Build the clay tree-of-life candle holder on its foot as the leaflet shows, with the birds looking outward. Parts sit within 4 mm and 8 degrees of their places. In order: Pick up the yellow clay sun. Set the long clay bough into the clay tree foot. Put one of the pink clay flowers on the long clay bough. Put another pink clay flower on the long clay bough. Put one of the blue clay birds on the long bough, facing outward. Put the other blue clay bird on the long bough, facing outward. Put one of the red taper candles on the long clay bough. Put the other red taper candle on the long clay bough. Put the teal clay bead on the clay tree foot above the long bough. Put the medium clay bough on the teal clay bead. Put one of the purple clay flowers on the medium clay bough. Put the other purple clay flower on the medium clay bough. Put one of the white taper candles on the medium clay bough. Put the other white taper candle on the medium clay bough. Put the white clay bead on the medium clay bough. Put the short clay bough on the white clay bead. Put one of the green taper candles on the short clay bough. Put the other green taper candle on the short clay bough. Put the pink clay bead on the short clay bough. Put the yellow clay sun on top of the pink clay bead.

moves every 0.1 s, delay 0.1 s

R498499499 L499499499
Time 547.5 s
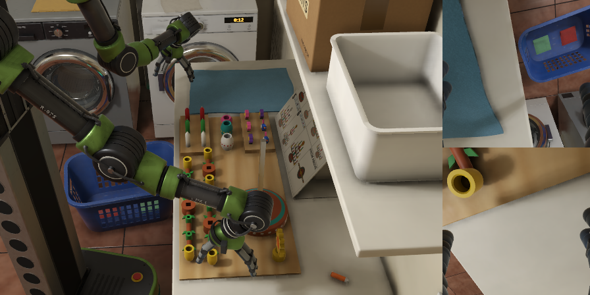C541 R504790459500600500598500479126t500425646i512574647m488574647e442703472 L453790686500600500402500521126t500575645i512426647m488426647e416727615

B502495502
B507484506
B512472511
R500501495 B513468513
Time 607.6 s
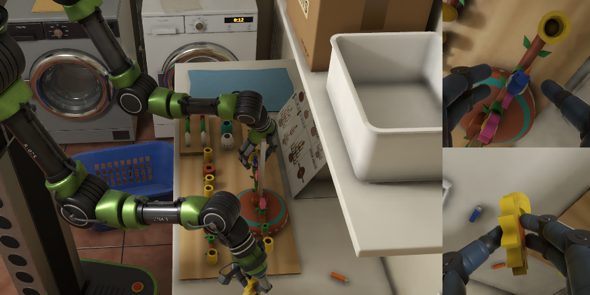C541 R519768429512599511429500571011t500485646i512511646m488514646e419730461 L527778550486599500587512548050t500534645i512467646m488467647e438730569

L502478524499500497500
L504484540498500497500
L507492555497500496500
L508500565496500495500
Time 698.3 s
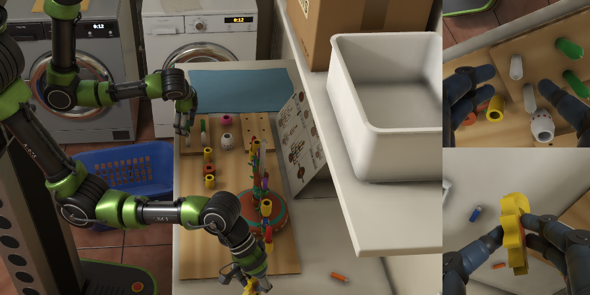C541 R519768429512599511429500571011t500485646i512512646m488514646e419730461 L471784596501600499539501592042t500530646i512471647m488471647e378736582

L499512503
L500519503t500494500i500505500m500505500
L500524503t500498500i500501500m500501500
L499522502t500494498i500504499m500504499
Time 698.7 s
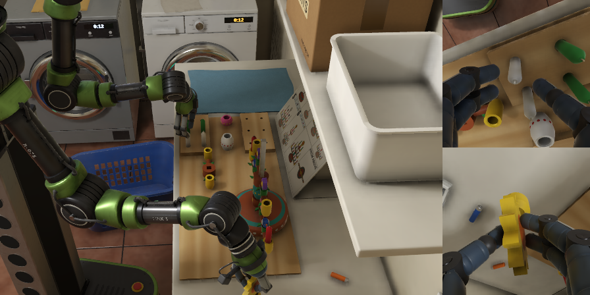C541 R519768429512599511429500571011t500485646i512512646m488514646e419730461 L471788597500600500539500592031t500524646i512476647m488476647e378736582

L499518501501500500500t500498500i500503500m500503500
L499511500t500495498i500503499m500503499
L499506500t500492498i500506499m500506499
Lt500501500i500500501m500501500
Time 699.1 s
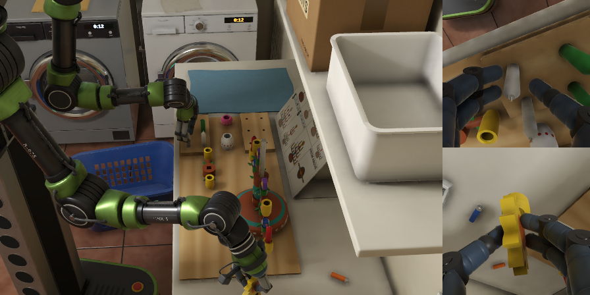C541 R519768429512599511429500571011t500485646i512512646m488514646e419730461 L471794597499600501539500592023t500520645i512479646m488479646e378736582

Li500499501m500499501
hold
hold
Lt500497501i500505500m500504500
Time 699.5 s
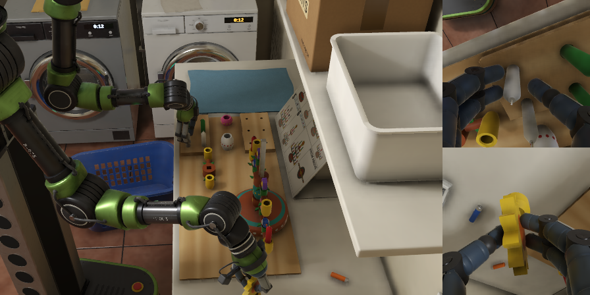C541 R519768429512599511429500571011t500485646i512512646m488514646e419730461 L471794597499600501539499592025t500521645i512479647m488479647e378736582

Lm500505500
Lt500496500i500505500m500505500
Lt500495500i500505500m500505500
Lt500495500i500505500m500505500
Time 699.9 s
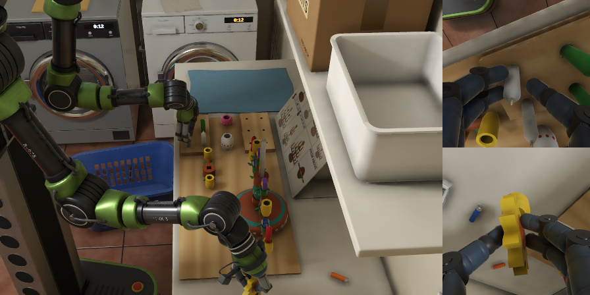C541 R519768429512599511429500571011t500485646i512512646m488514646e419730461 L471794597499600501539499592015t500517646i512485647m488484647e378736582

Lt500495500i500505500m500505500
Lt500495500i500506500m500505500
Lt500499500i500506500m500503500
Lt500498499i500502499m500502499
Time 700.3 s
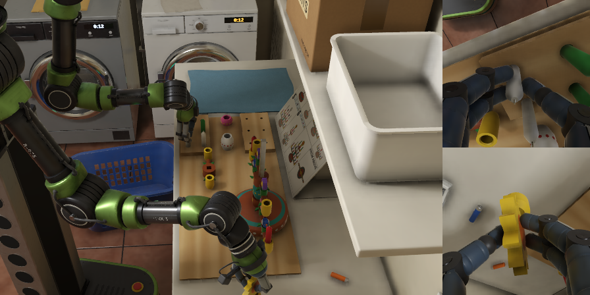C541 R519768429512599511429500571011t500485646i512512646m488514646e419730461 L471794597499600501539499592007t500513646i512490648m488488647e378736582

Lt500494497i500504498m500505498
Lt500489496i500505497m500507497
Lt500489496i500507497
L499498500t500490496m500508497
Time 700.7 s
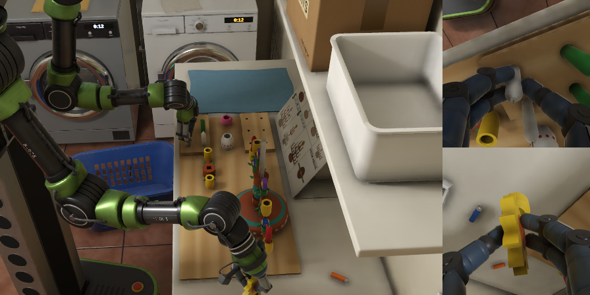C541 R519768429512599511429500571011t500485646i512512646m488514646e419730461 L471794597499600501539499592005t500512645i512490647m488489647e378736582

L499491500i500508496
L499483500
L500476500i500508497
L501473497499501500500
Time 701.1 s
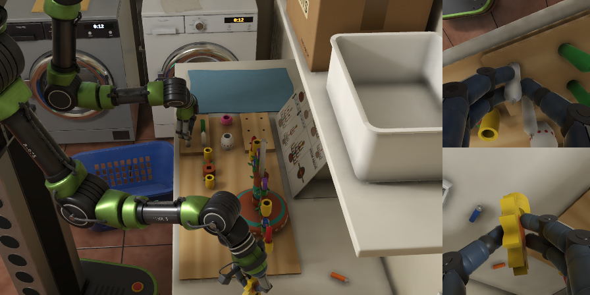C541 R519768429512599511429500571011t500485646i512512646m488514646e419730461 L471790597500600501539499592005t500511645i512490646m488489647e378736582

L505473487499503499500
L510474474499505497500
L515475459499507496500
L518474448499509496500
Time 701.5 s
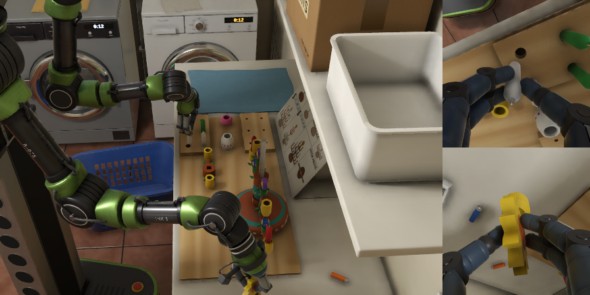C541 R519768429512599511429500571011t500485646i512512646m488514646e419730461 L474782590502600500543499590005t500511645i512490647m488489647e380737584

L519474440499510496500
L519474437499510496500
L519474436499510496500
L520474435498509496500
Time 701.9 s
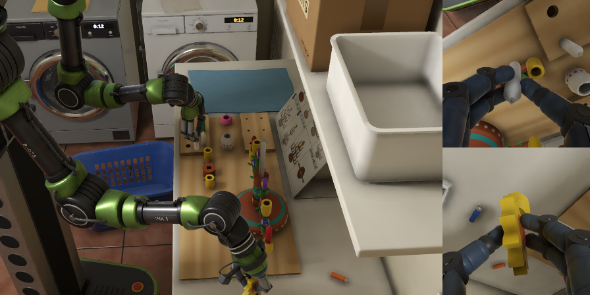C541 R519768429511599511429500571011t500485646i512512646m488514646e419730461 L481774571506600499553497585005t500511645i512490647m488489647e389738586

L520474435498508497500
L521474435498508497500
L522474436499507498500
L524474437499507498500
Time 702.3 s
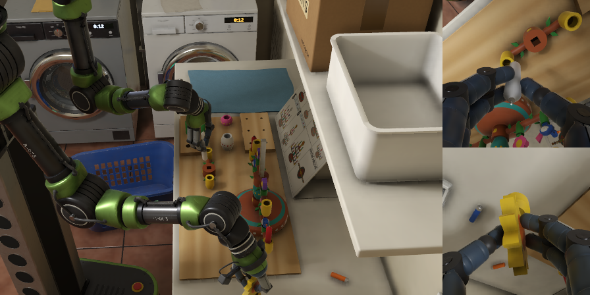C541 R519768429512599511429500571011t500485646i512512646m488514646e419730461 L488766550510599498560496580005t500511645i512490647m488489647e402739580

L525474438499506499500
L527474439499505499500
L529475440499504500500
L532475441500503501500
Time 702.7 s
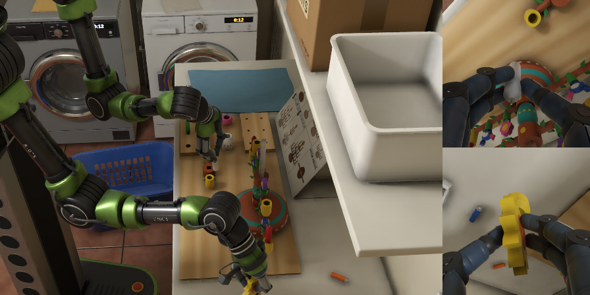C541 R519768429512599511429500571011t500485646i512512646m488514646e419730461 L497758530511599497564495576005t500511645i512490647m488489647e417736568

L535475442500502502500
L537475444500501502500
L539476446500499503500t500492497m500509497
L542477447500498504500
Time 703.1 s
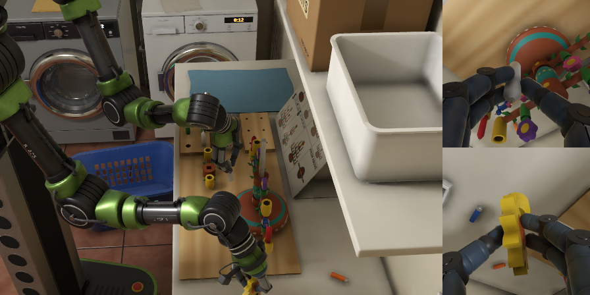C541 R519769429512599511429500571011t500485646i512512646m488514646e419730461 L509750511508600498565497576005t500511645i512490647m488489647e433728552

L545479449500497505500
L546481452500496505500
L543485459500495505500
L538490467500495505500
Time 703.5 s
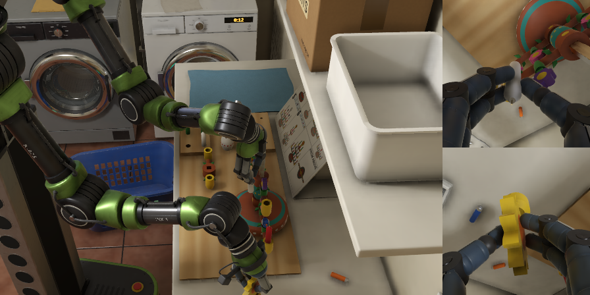C541 R519769429512599511429500571011t500485646i512512646m488514646e419730461 L524745495502600499562500578005t500512645i512490647m488489647e449712537

L527497479
L516502489499498502500
L507503496499499501500
hold
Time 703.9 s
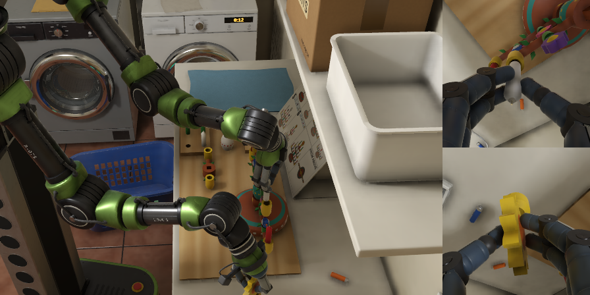C541 R519769429512599511429500571011t500485646i512512646m488514646e419730461 L531744489498600499560502580005t500512645i512490647m488489647e457701532

hold
hold
hold
L499500502
L498502502
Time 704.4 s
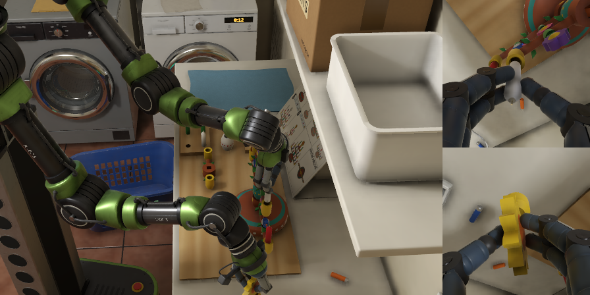C541 R519769429512599511429500571011t500485646i512512646m488514646e419730461 L531745488498600498560502580005t500512645i512490647m488489647e457701532

L498503502
L498505501
L499506501
L499507501
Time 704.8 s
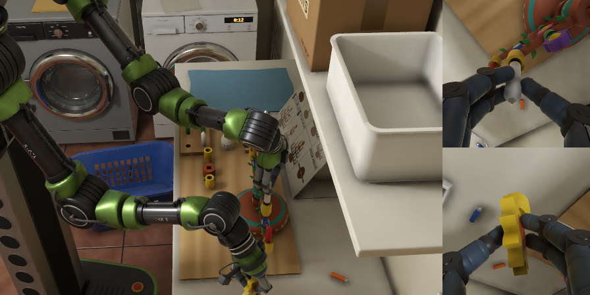C541 R519768429512599511429500571011t500485646i512512646m488514646e419730461 L531746488498600498560502580005t500512645i512490647m488489647e457701532

L499507502
L498507502
L498507502
L499506502
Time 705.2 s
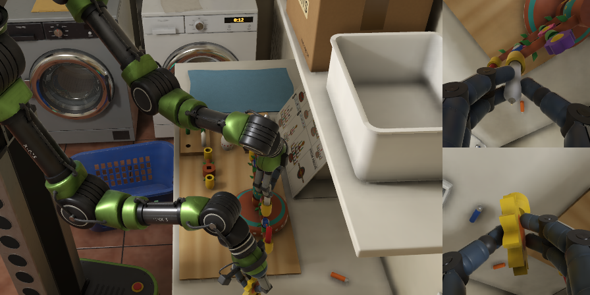C541 R519769429512599511429500571011t500485646i512512646m488514646e419730461 L531749488498600498560502580005t500512645i512490647m488489647e456702532

L499506502
L499506502
L499507502
hold
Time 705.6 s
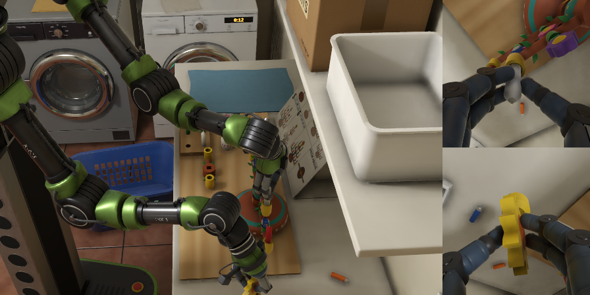C541 R519769429512599511429500571011t500485646i512512646m488514646e419730461 L531751489498600498560502580005t500512645i512490647m488489647e456702532

Lm500509496
hold
L498499501
hold
hold
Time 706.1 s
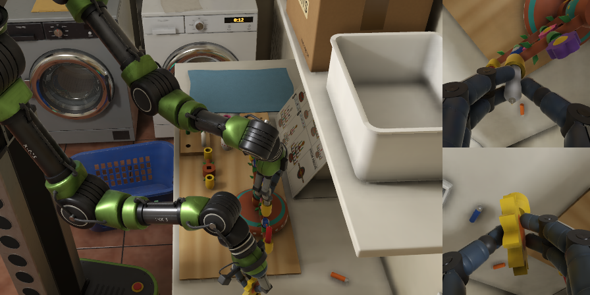C541 R519769429512599511429500571011t500485646i512512646m488514646e419730461 L531752489498600498560502580005t500512645i512490647m488489647e456702532

hold
Lt500494498i500506498m500507497
L499498502t500498499i500502499m500502499
Lt500501500i500499500m500499500
L499499502t500502500i500498500m500498500
Lt500503500i500497500m500497500
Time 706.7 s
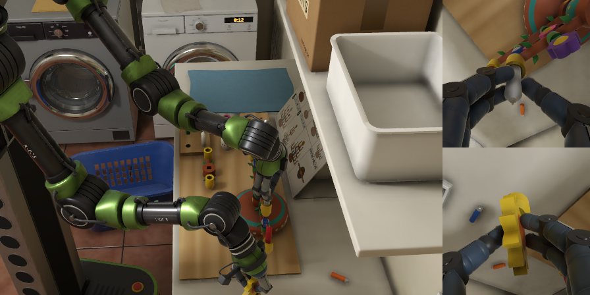C541 R519769429512599511429500571011t500485646i512512646m488514646e419730461 L531752489498600498560502580007t500513646i512489647m488488647e456702532

Lt500504500i500496500m500496500
Lt500511500i500486500m500487500
L499497501t500514500i500484500m500485500
L499490501t500512500
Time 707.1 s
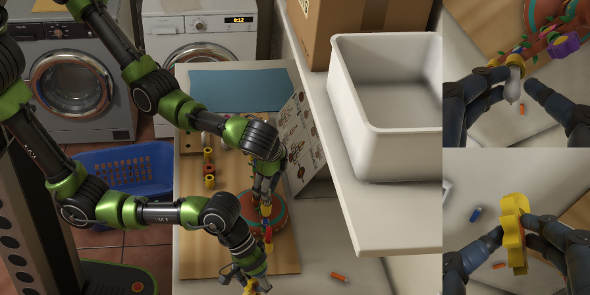C541 R519769429512599511429500571011t500485646i512512646m488514646e419730461 L531752489498600498560502580023t500521646i512481647m488480647e456702532

L499483501
L498478502500500499500
L495479503
L487486507500501499500
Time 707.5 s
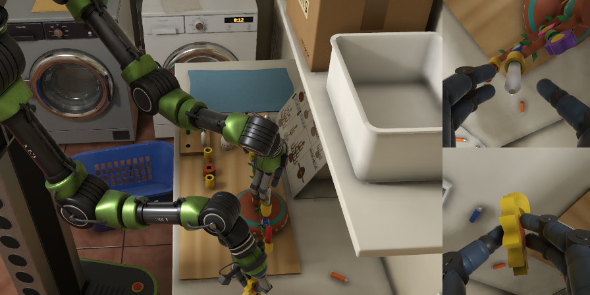C541 R519769429512599511429500571011t500485646i512512646m488514646e419730461 L531747488498600498560502580042t500530646i512471647m488471647e456702532

L477497512500501498500
L466509523499502497500
L458518533499503497500
L456524544499503497500
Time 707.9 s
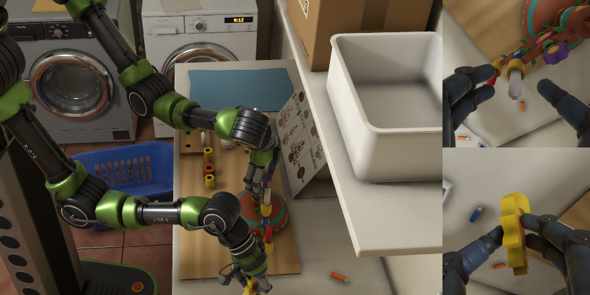C541 R519769429511599511429500571011t500485646i512512646m488514646e419730461 L524747493501600498561501579042t500530646i512471647m488471647e448713538

Rt500518493m500479489 L458527551500503497500
L462528557500502497500
L466527560
L470526563500501498500
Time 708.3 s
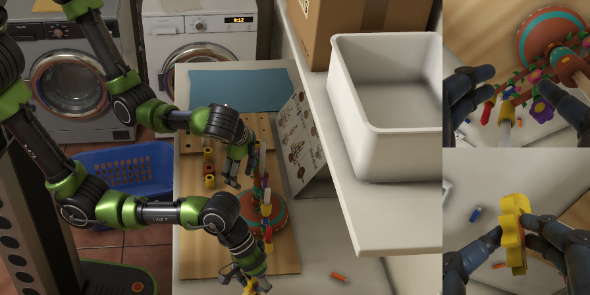C541 R519768429512599511429500571011t500484646i512511646m488514645e419730461 L511755508505600497563499577042t500530646i512471647m488471647e434728553

L474525566
Rt500520491m500480490 L477524567
L479523569501499500500
L481522569501498500500
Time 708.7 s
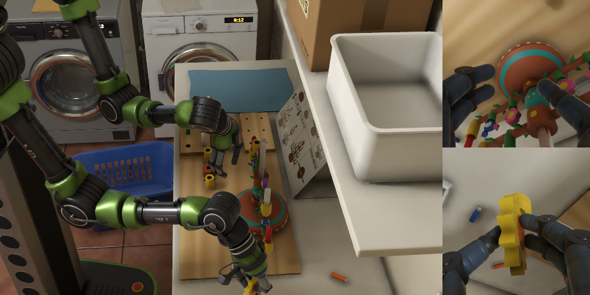C541 R519768429512599511429500571011t500484646i512511646m488513645e419730461 L503764529506600497564499577042t500530646i512471647m488471647e420736568

L482522570
L483521570501498500500
L484520570501497501500
L484520570501497501500
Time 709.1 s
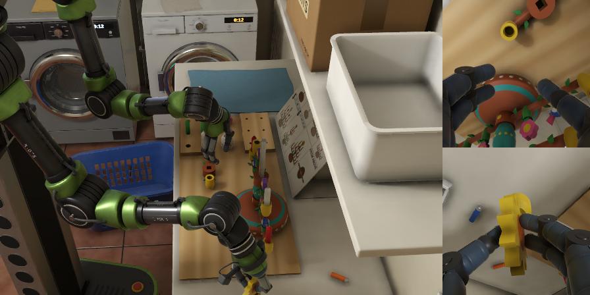C541 R519768429512599511429500571011t500484646i512511646m488513645e419730461 L498771552506600497562499578042t500530646i512471647m488471647e408738578

L484519570501496502500
L483519571502496502500
L482519570502496502500
L480519568502496502500
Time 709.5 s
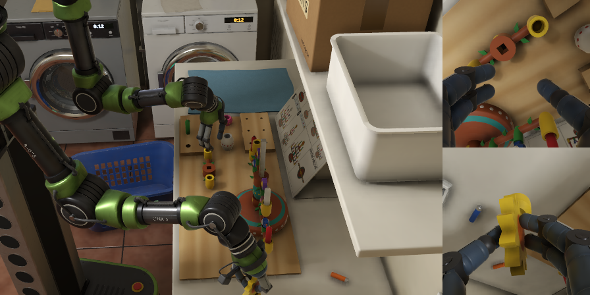C541 R519768429512599511429500571011t500484646i512511646m488513645e419730461 L493777574503600498559500581042t500530646i512471647m488471647e397739582

L480518563502496502500
L481515552502496502500
L484512539
L489507524501498501500
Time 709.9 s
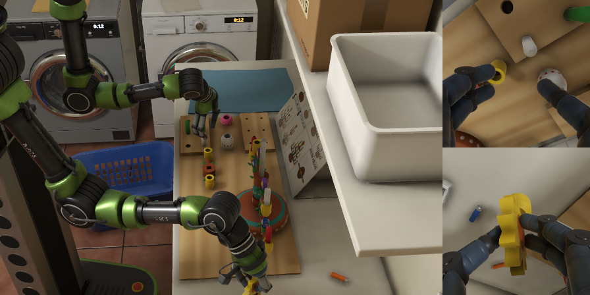C541 R519768429512599511429500571011t500484646i512511646m488513645e419730461 L487783594501600499556500583042t500530646i512471647m488471647e390738582

Rm500481491
hold
hold
L499500500
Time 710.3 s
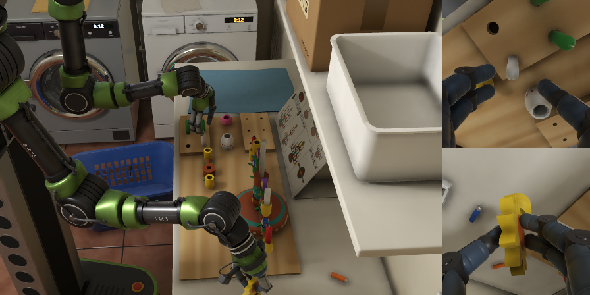C541 R519768429512599511429500571011t500484646i512511646m488513645e419730461 L485784598500600500555500584042t500530646i512471647m488471647e390738581

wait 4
L499500500
hold
hold
L499508499t500495500i500506500m500506500
L499516499
L499523499500500501500t500495500i500506500m500506500
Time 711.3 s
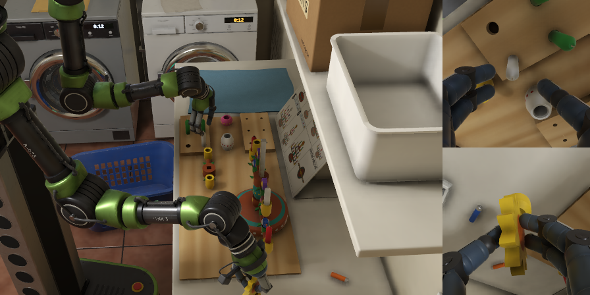C541 R519768429512599511429500571011t500484646i512511646m488513645e419730461 L485785598500600500555500584037t500528646i512473647m488473647e389738581

L499524500t500499499i500502499m500502499
L499520500t500495499i500504499m500504499
L499515500t500497500i500502500m500502500
Lt500498500i500502500m500502500
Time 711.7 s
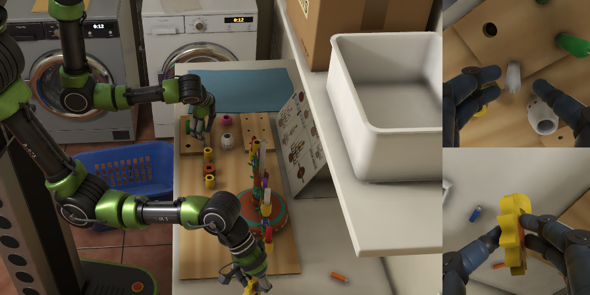C541 R519768429512599511429500571011t500484646i512511646m488513645e419730461 L485793597499600500555500584028t500523645i512478646m488478646e390738581

Lt500495499i500505499m500505499
Lt500500501i500501500m500501500
Li500499500m500499500
Lt500502501
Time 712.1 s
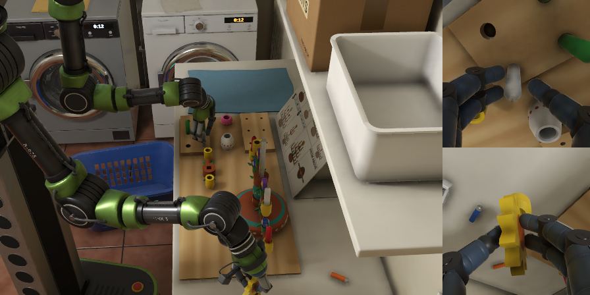C541 R519768429512599511429500571011t500484646i512511646m488513645e419730461 L485794597499600500555500584025t500522646i512480646m488480646e390738581

hold
Lt500494499i500504500m500504500
hold
Lt500495500
Lt500496500i500504500m500504500
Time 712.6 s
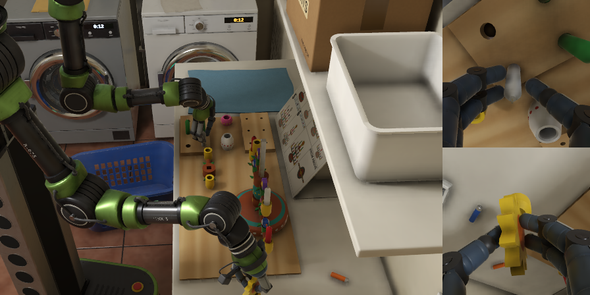C541 R519768429512599511429500571011t500484646i512511646m488513645e419730461 L485794597499600500555500584016t500516645i512483646m488483646e389738581

Lt500496500i500504500m500504500
Lt500495500i500504500m500504500
Rt500521491m500482492 Lt500495500i500504500m500504500
Lt500495500i500504500m500504500
Lt500499500i500501500m500501500
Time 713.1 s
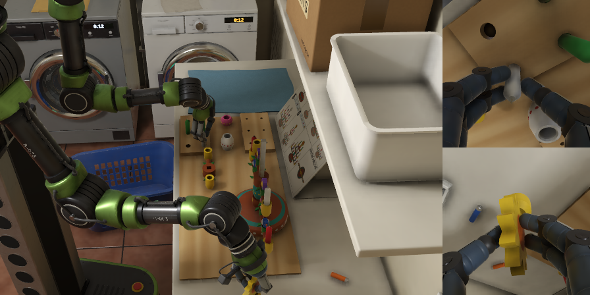C541 R519768429512599511429500571011t500484646i512511646m488514645e419730461 L485794597499600500555500584008t500512646i512487647m488487647e389738581

Lt500496498i500503499m500503499
Lt500493496i500506497m500505497
Lt500490495i500508497m500507497
L499495500
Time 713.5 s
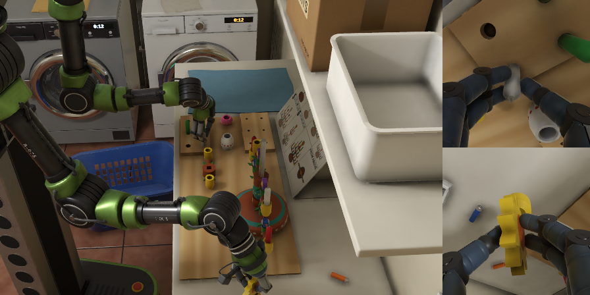C541 R519768429512599511429500571011t500484646i512511646m488514645e419730461 L485794597499600500555500584006t500511645i512487646m488488646e390738581

L499487500
L500479500t500492497
L500474499i500508497
L506469494500501500500
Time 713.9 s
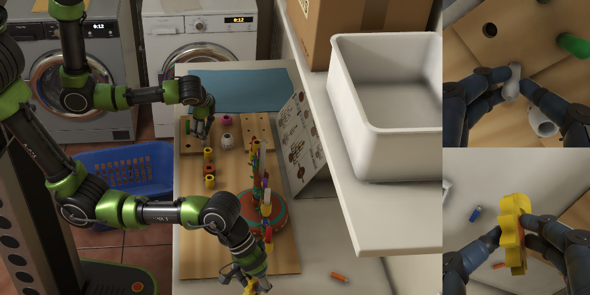C541 R519768429512599511429500571011t500484646i512511646m488514645e419730461 L485790597499600500555500584005t500510645i512487646m488488646e390738581

L514466485500503500500
L523461475500504500500
L530457467500505500500
L534453463499506501500
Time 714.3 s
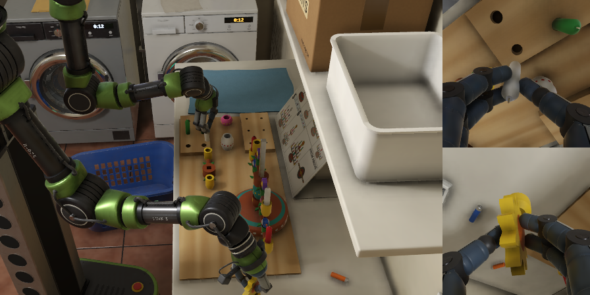C541 R519768429512599511429500571011t500484646i512511646m488514645e419730461 L490779592500600500557500582005t500510645i512487646m488488646e397739582

L536451461499507501500
L536449460499507501500
L536450460499506500500
L536451459499506500500
